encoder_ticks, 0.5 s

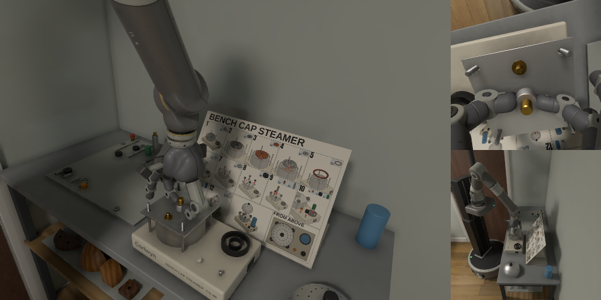R joints 36 37 36 123 -49 38 -81, 500 -33 917, 0 2 -100, -17 99 2, 21, tips 0 -22 157, 30 95 176, 0 22 159, -30 99 175. Torso joints 834. Base. Camera 282 -511 1342, 51 73 -45, 84 -54 7
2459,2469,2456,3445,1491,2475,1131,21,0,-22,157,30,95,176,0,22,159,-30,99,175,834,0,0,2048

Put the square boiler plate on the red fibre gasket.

2458,2470,2456,3445,1491,2475,1131,33,0,-29,157,30,95,176,0,27,159,-30,99,175,834,0,0,2048
